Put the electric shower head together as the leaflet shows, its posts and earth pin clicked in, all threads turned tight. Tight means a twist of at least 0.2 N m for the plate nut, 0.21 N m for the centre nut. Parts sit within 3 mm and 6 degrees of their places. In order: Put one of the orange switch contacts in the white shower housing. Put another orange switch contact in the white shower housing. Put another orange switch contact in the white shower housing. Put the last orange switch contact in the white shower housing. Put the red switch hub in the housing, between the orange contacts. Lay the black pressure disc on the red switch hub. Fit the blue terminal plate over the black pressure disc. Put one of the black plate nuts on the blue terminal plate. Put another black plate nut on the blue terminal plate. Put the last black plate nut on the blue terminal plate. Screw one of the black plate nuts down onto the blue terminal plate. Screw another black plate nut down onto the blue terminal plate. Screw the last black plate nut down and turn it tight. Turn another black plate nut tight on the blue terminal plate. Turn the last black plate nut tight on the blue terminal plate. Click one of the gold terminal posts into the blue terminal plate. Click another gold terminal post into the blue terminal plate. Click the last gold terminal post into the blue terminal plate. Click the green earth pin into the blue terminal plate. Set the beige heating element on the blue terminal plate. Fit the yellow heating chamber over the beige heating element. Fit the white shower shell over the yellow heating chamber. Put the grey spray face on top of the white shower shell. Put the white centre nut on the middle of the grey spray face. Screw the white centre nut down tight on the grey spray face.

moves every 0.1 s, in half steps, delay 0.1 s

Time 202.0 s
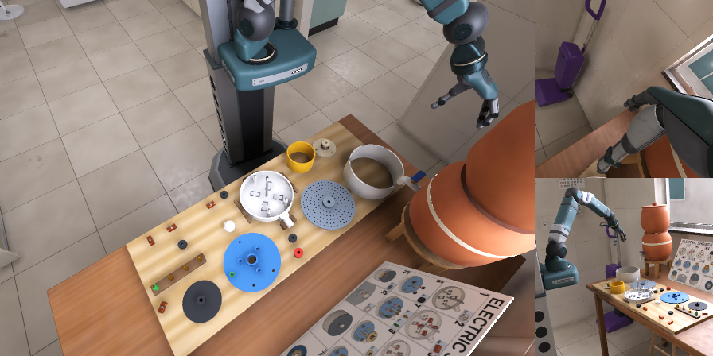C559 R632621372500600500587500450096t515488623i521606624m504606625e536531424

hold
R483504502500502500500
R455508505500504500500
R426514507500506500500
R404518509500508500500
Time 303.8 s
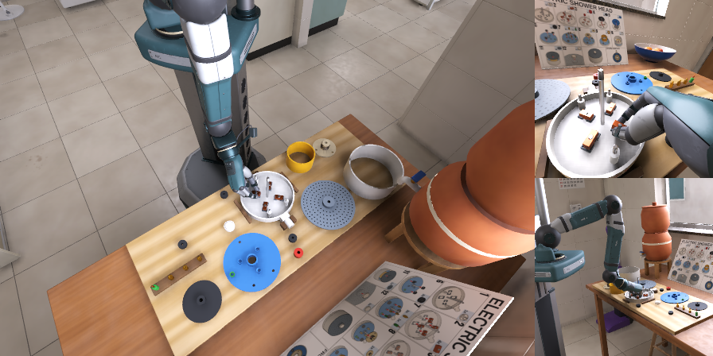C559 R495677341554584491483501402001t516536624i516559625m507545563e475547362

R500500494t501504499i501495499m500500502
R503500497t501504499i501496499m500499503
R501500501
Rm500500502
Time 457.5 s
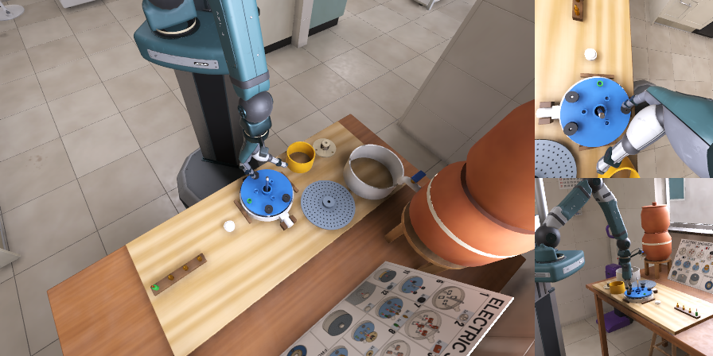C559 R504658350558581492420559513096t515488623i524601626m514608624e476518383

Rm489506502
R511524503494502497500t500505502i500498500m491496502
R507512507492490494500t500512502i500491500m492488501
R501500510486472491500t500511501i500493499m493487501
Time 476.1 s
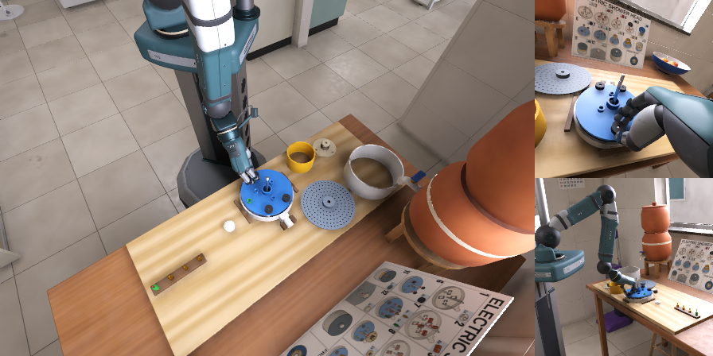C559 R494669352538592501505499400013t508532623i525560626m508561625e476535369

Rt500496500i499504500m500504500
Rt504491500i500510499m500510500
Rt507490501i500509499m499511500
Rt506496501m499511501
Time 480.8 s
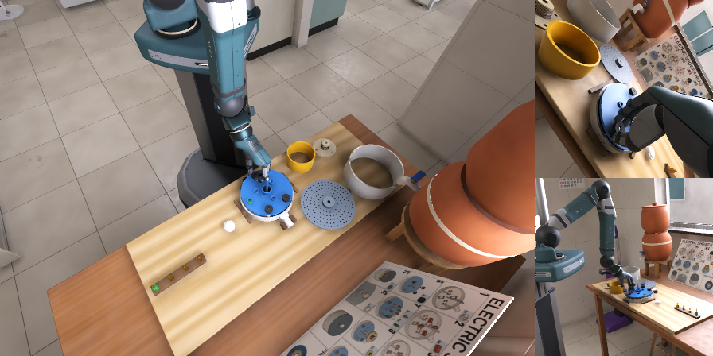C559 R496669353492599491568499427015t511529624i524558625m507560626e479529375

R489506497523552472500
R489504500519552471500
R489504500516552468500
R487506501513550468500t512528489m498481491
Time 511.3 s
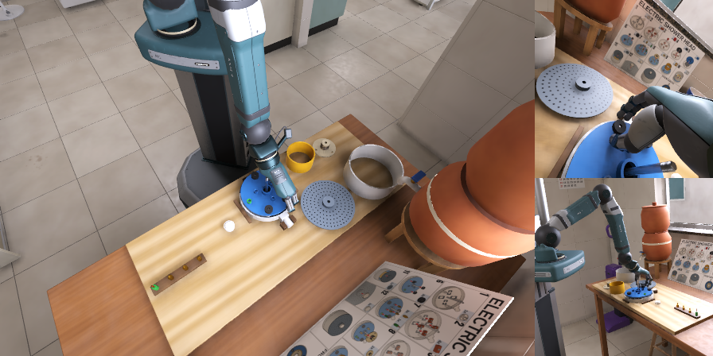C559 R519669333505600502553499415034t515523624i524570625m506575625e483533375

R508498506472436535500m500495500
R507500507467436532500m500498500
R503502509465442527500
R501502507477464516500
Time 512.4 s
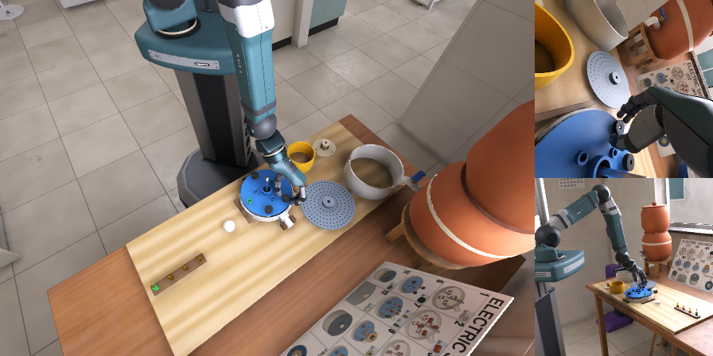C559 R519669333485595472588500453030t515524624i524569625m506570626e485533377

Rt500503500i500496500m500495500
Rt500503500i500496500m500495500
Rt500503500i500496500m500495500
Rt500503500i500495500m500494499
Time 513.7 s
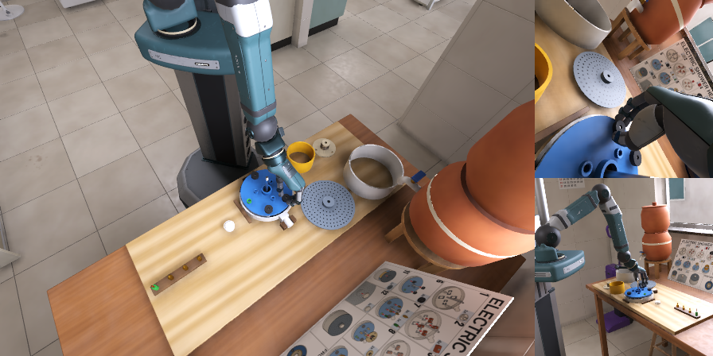C559 R519669333492599492572500431016t512530624i524560625m506562625e484533376

R493498493523552472500t508529489i498488496m499483493
R492500494521552469500
R490500496516552468500i497490496m499483492
R489500497515550466500
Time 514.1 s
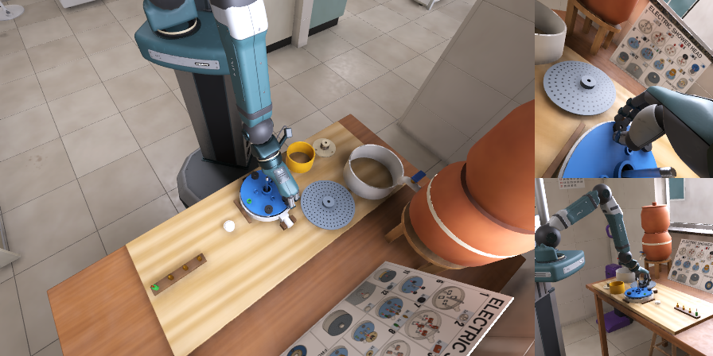C559 R519669333514599506541499409014t511531623i525559625m505562626e482533374

R489502497512548464500
R490502498508538470500t511528489i497488495
R493502501505520485500t513528489
hold
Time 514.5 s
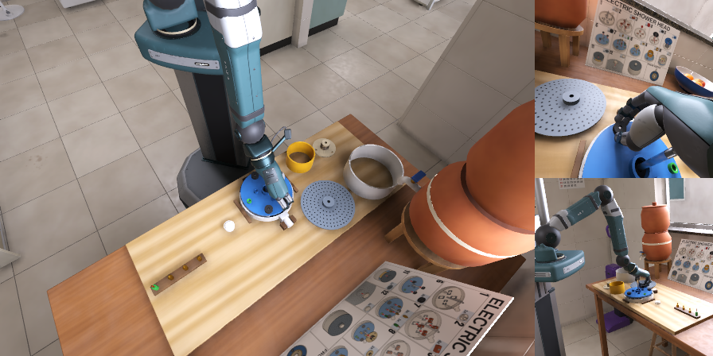C559 R519669333535594506517500401014t508531623i524558624m507563626e482535373

Rt515528489m498482492
hold
R496504498t516528488m498481491
hold
Rt509515496i499496499m500490496
Rt498500500i500501501m501501501
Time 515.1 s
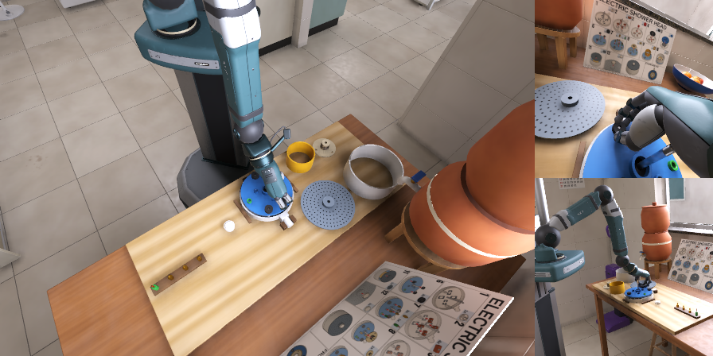C559 R519668333536593505516499401012t510531623i524556624m505562626e482535373

Rt498498500i500504501m501503501
Rt499496500i500506501m501505500
Rt502492500i501513501m501508499
Rt505493501i501516502m500507499
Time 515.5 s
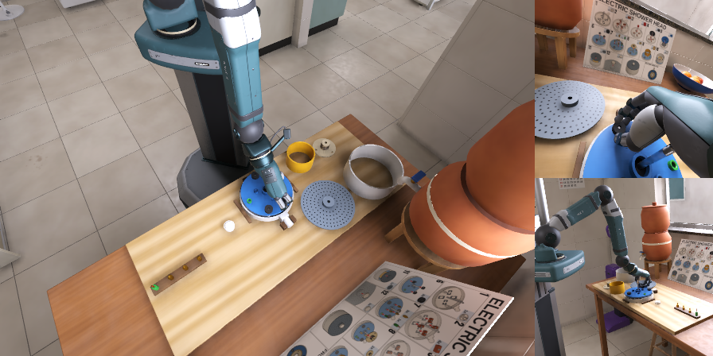C559 R519668333536593505516500401019t508528623i524557623m506566626e482535373

Rt505496501i501517502m500503499
Rt504500501i499506501
R503500500497486511500t503501500i499499500
R506500500492462530500
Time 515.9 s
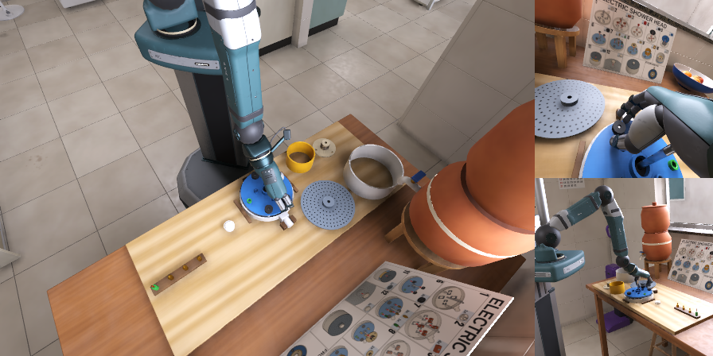C559 R518669333534594506517500401034t513523624i524574625m507570625e482535373

R508498500485444542500
R510498502481436543500i500499500m500501501
R510498504478436541500
R507500507474436536500
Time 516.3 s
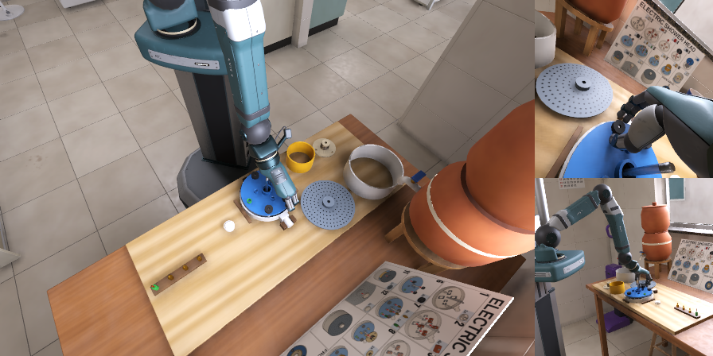C559 R519669333504600502554499416032t515523624i524571625m507571625e483533375

R507500507468436533500
R505500509463436530500m500499500
R503500509468450522500
R500502506484474512500
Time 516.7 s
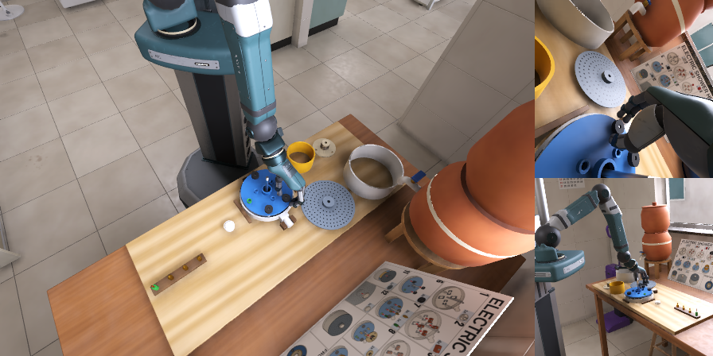C559 R519669333486596475586499449032t515523624i524570625m507571626e485533377

hold
R500500500500500500500
hold
hold
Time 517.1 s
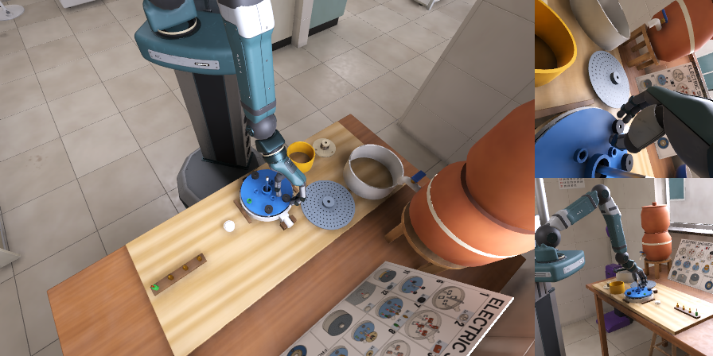C559 R519669333485594470589500454032t515523624i524570625m506570626e486533377

Rt500504500i500495500m500494500
hold
Rt500504500i500495500m500494499
Rt500503500i500495500m500494499
Rt500503500i500495500m500495500
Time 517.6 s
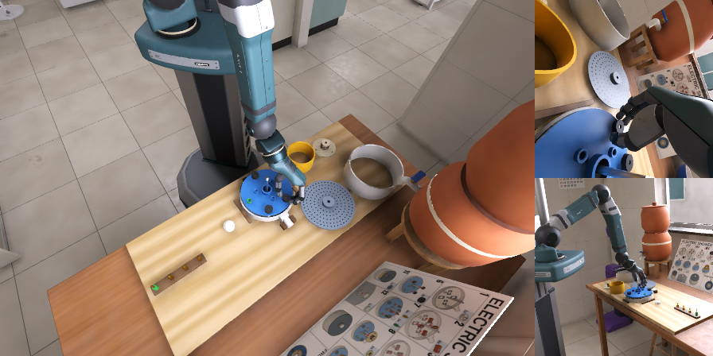C559 R519669333485594470589500454022t515528624i524565625m507564625e486533377

R500500500t500503500i500495500m500501500
Rt500504499i499498499m500497499
Rt501516495i498493497m499492496
Rt502521493i498490496m499488495
hold
R499498499506510494500i499490497
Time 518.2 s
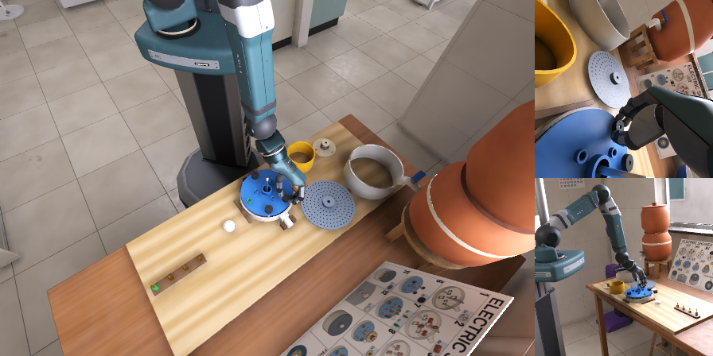C559 R519669333485594470589500454016t515530624i524562625m506562625e486533377

R499498496517526489500
R499498493524538485500
R496498493526542481500t503522493i498490497m500489496
R496498493523544478500t505525491i498489496m500487494
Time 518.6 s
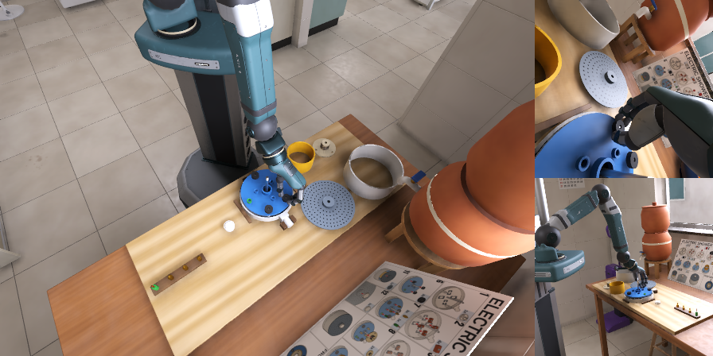C559 R519669333489598485579500438016t513530624i524560625m506562625e484533376

R494498494520544478500t507528490i497488496m499485494
R493498496519544476500t509529488m498484493
R493500496518544475500t511529488
R493500496516544473500i497487495m500485493
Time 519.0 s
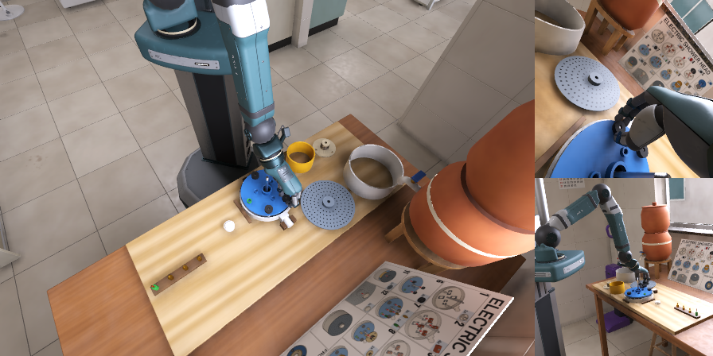C559 R519669333503600502555500417014t508531623i524560625m505561625e483533375

R492500497513544471500
R492500497511542471500t514528489
R490502498509540469500
R492502500506532475500
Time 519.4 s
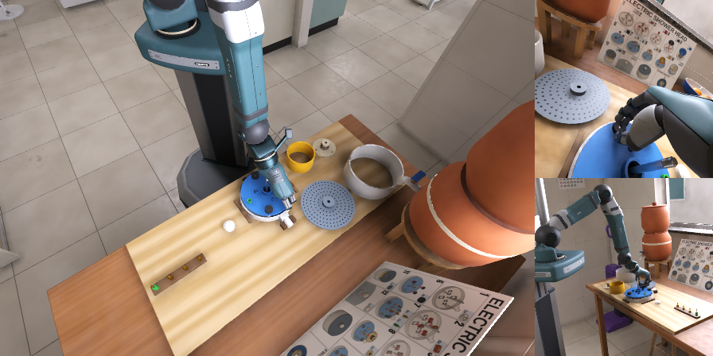C559 R519669333526596507527500404015t509531623i524560625m507562625e482534373

R494502500503516486500t515528489m498484493
R496502498502506496500
hold
Rt517528488i497486494m499483492
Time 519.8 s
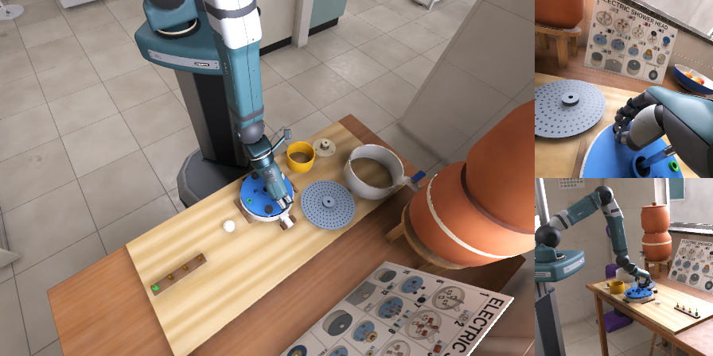C559 R519669333535594506517500401015t508532623i524560625m506563625e482535373

hold
hold
Rt509515496i498492497m500493497
Rt498500500i500498500m500502501
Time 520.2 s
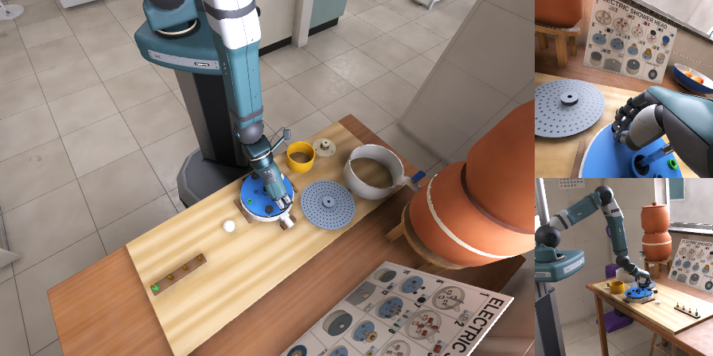C559 R518669333535594506517500401014t511532623i524562625m505560624e482535372

Rt498497500i500501500m500505501
R500500500t499496500i500502500m500506501
Rt502492500i500507499m500510501
Rt504493501i499508499m501510501
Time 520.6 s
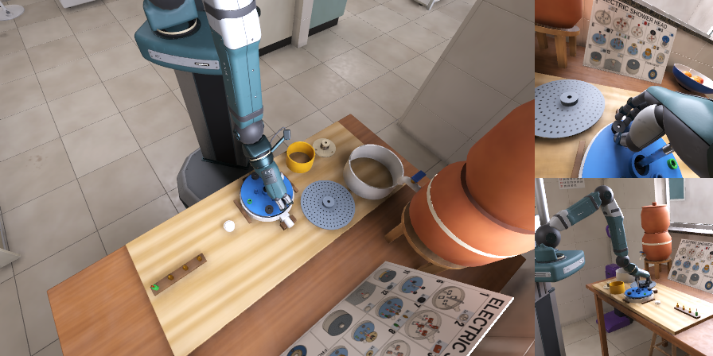C559 R519669333535594506516500401021t509528623i525564626m505564624e482535372

Rt504496501i499506500m501510501
Rt504499501i499502501m502507501
hold
Ri500499500
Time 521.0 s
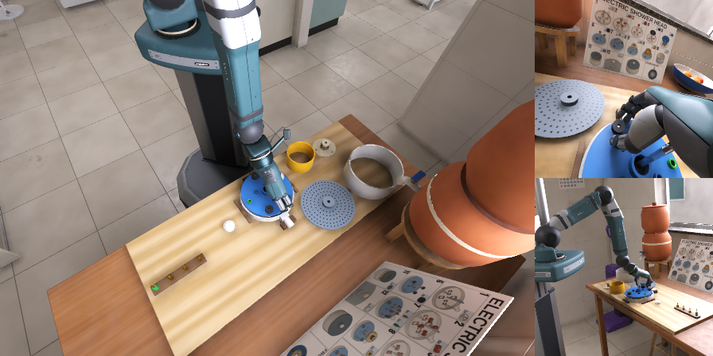C559 R518669333535594506516500401034t514523624i524571626m507574625e482535372

hold
Rm500501501
Rm500500501
R501488501499498501500m499500501
R501466501498494504500m499499500
R502454487490480515500m499497500
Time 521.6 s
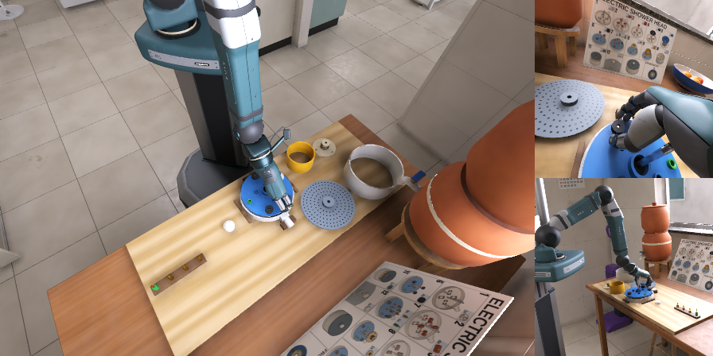C559 R518667333534594506517499402034t515523624i524570625m507574626e481532374

R501460463478456535500m500496499
R490476452469438549500
R470490457466432554500
R457498478466436552500
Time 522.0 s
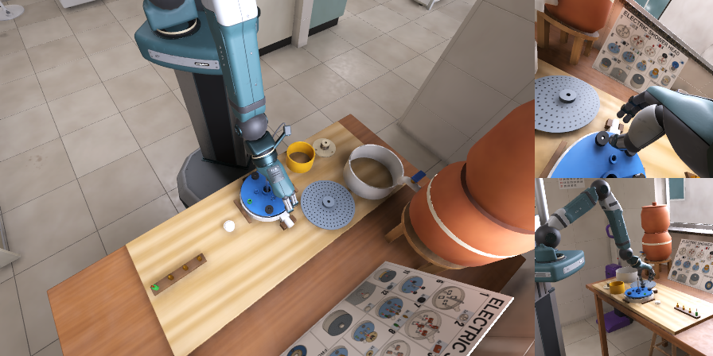C559 R516661325508600496550493414032t515523624i524570625m507570625e477527375

R455504499472444546500
R463512508479456536500
R479522507487470524500
R490522504493482513500
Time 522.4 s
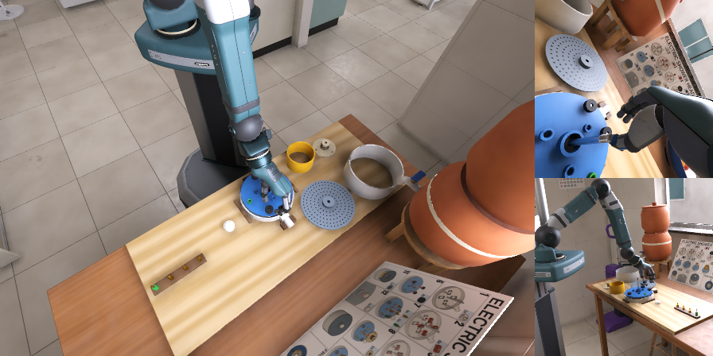C559 R507662324483595475580498439032t515523624i524570625m507570625e476528374

R497512503
hold
R499500501500500500500
hold
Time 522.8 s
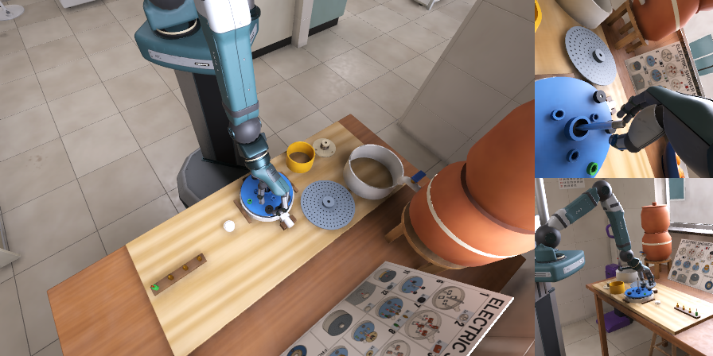C559 R506664324481594472583500444032t515523624i524570625m507570625e477529373

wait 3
R501508499
R501516499
R501522499
R500524500
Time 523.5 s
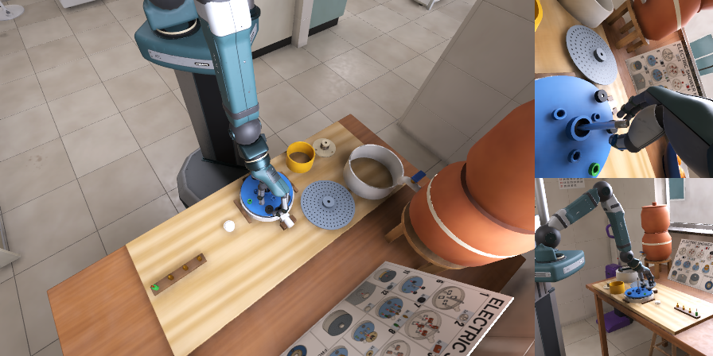C559 R506666324481594472583500444032t515523624i524570625m507570625e478532372

R501516501
hold
R500500500
hold
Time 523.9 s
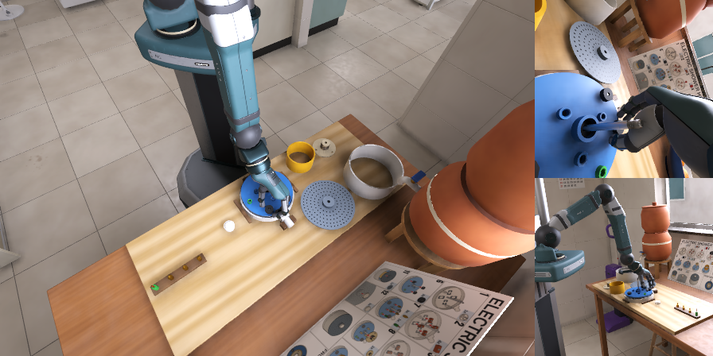C559 R507669324481594472583500444032t515523624i524570626m507570625e478533371

hold
Rt500505500i500495500m500496500
hold
Rt500505500i500499500m500496500
Rt500505500m500495500
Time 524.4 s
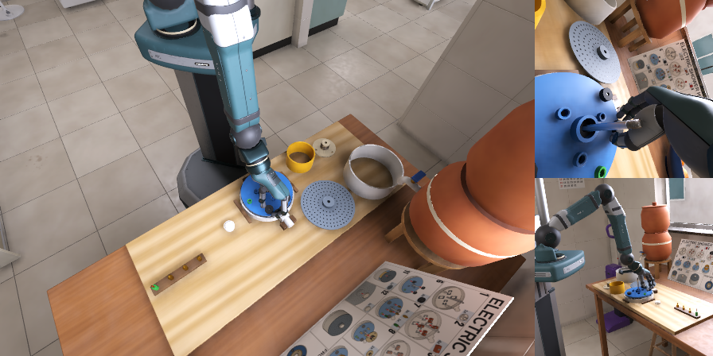C559 R507669324481594472583500444025t515527625i524569626m507566625e478533371

Rt501500500
Rm500495500
Rm500495500
Rt500507498i500496499m500498499
Rt501515496i499492498m499496497
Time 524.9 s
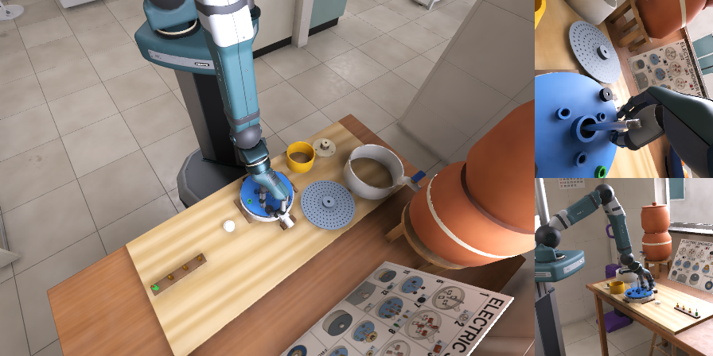C559 R507669324481594472583500444021t515529624i524569626m506562625e478533371

Rt501517495i499491498m499494497
R499500501501502499500t502519494i499489497m499493496
R499498499512518492500t502521493i499487496m500491496
R499498496522534482500t502523492i499485496m500490496
R499498496525542477500t503526490i498485495m500489495
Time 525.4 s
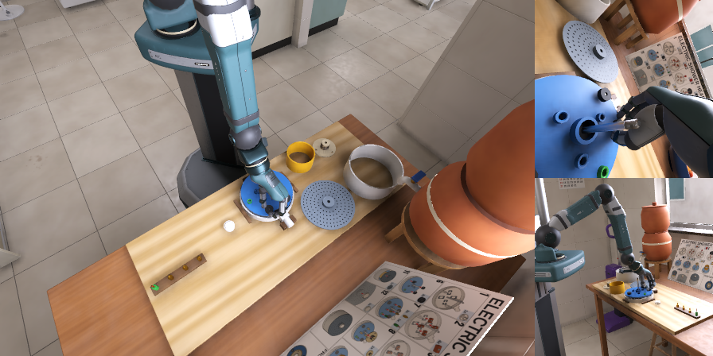C559 R506669323485597482575500434019t514530624i524567625m506561624e477533371

R499496496523544475500t504529489i498485496m499488495
R497498497520544475500
R497498497519546474500t507529489i499490497m499486494
R497498497515546472500
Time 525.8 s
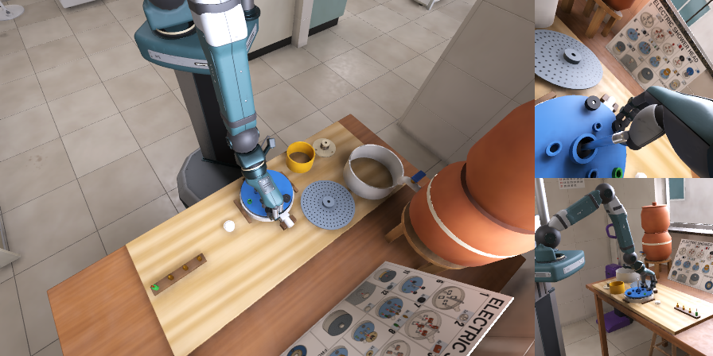C559 R506669323500600500550500413014t510532623i524563625m506561624e475533370

R494498497513546471500
R494498497511546468500t511528488
R496500498508546468500
R494500500505544465500
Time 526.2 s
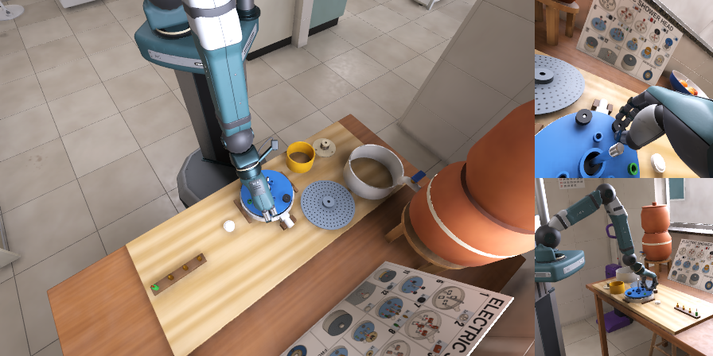C559 R506669323523597504519500402014t510533623i524563625m506561624e474534369

R496500501504540466500t512527489i498489496
R497500500501524477500
R500502500500510492500
Rt515526489i497487496
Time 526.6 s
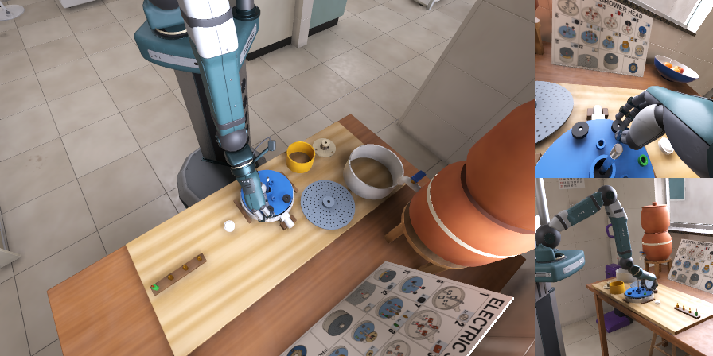C559 R505669323538592500501500400013t509534623i525564625m506561624e474535367

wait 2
Rt508514496i498493498m500493497
Rt499500500i500499500m500500501
Rt500498500i500502500m500502500
Rt500496500i501504500m500505501
Rt503492500i500507499m500508500
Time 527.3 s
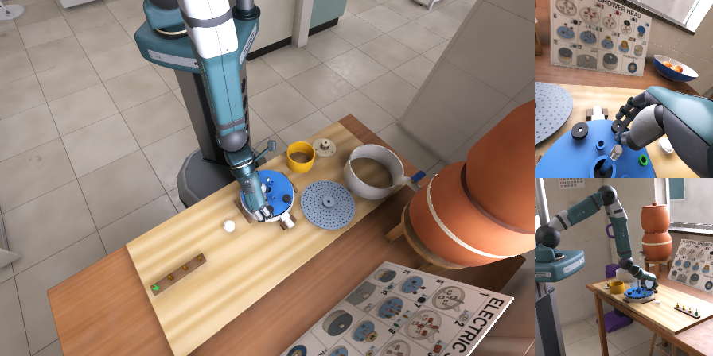C559 R505669323538592500501500400018t508531623i524566625m506563624e474535367

Rt506491501i500506500m501509501
Rt505494501i499502500
Rm501502501
R503498500498486513500t502500500
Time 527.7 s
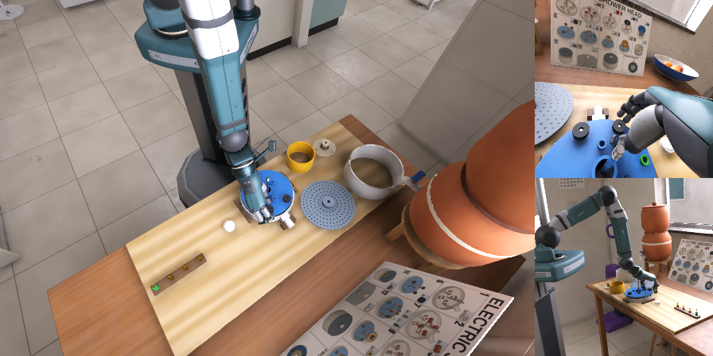C559 R506669323538592500501500400033t514523624i524571625m507571625e474536367

R507498499496460534500m500499500
R510496499490440548500
R511496500485430551500
R508498503479428548500
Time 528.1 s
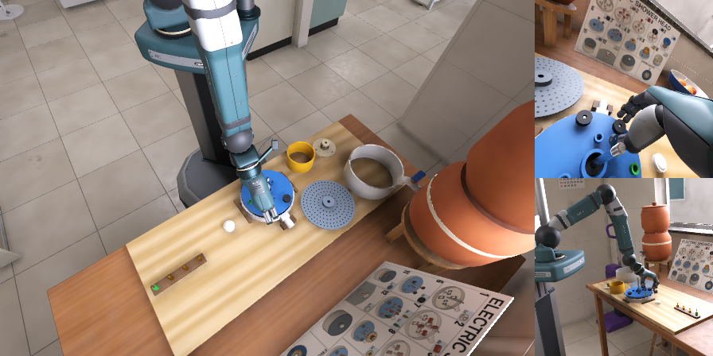C559 R506669323509600502538499408032t515523624i524571625m507571625e475533369

R507500504473428545500
R507500507468428542500
R505502511462430539500
R504502510467446529500
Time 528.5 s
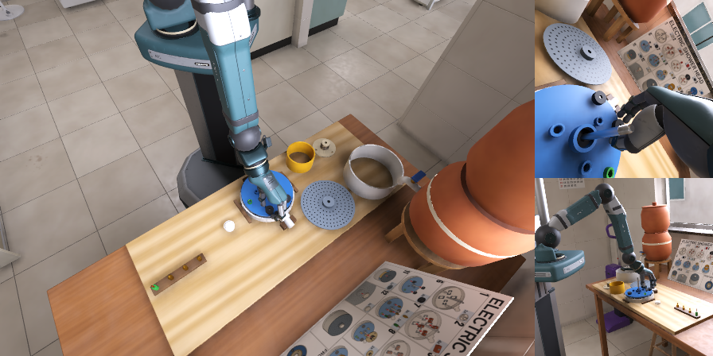C559 R506669324483596477579499439032t515523624i524571625m507571625e478533371

R501502504483474514500
Ri500499500
hold
Rt501500501
hold
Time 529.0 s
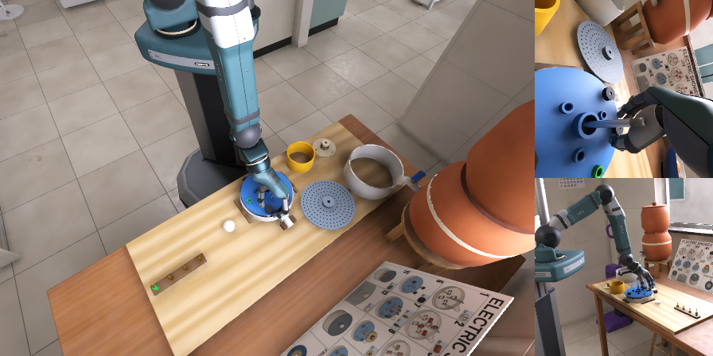C559 R506669324480592468586500448032t515523625i524570625m507571625e479534371

hold
R500498503
R498498504
hold
R497500503
hold
Rt499500499
Rt500506499i500501500m500495500
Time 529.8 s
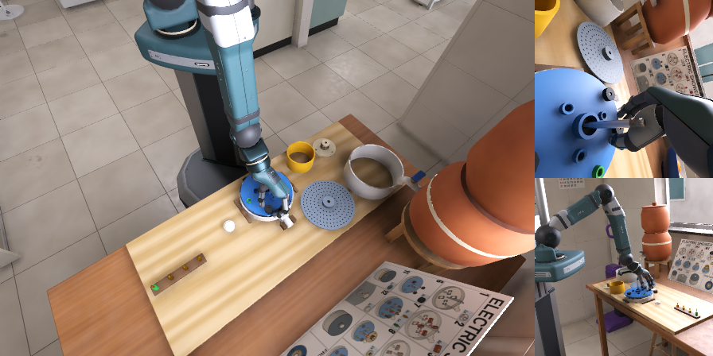C559 R507669324480593468586500448032t515524625i524570625m507571625e479533371

Rt500506500
Rt500504500m500495500
Rt500498500m500495500
Rm500495500
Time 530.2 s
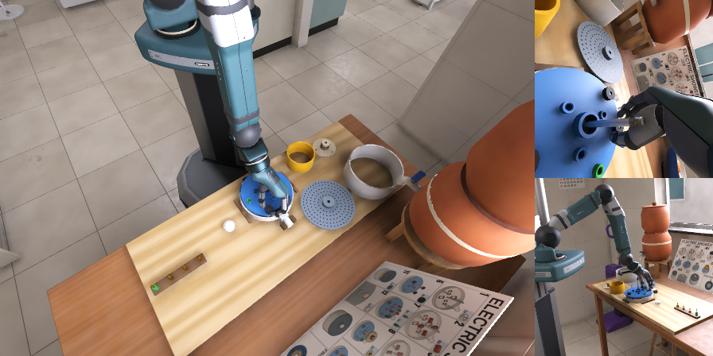C559 R506669324480593468586501448025t515527625i524571625m507564625e478533371

Rm500495500
Rt500501500m500499500
Rt501513497i500494499m499495497
Rt502524493i499489498m499490495
Rt503530488i498485496m499486493
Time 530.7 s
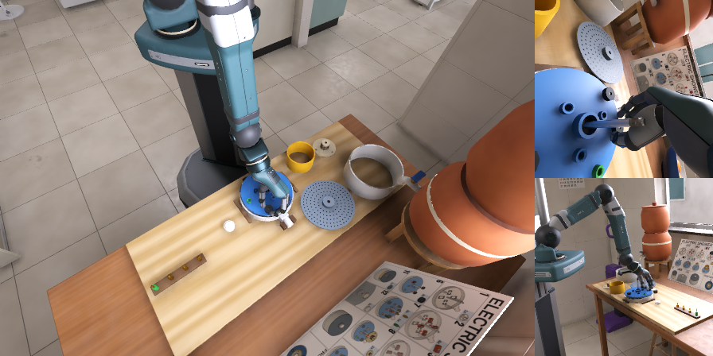C559 R506669324480593468586500448022t515529624i524570625m506561625e478533371

R499500501500502497500t504529489
R499498499510518490500i499484495m500486493
R500498497523534484500i499485496m500486494
R500498497527544477500t503527489
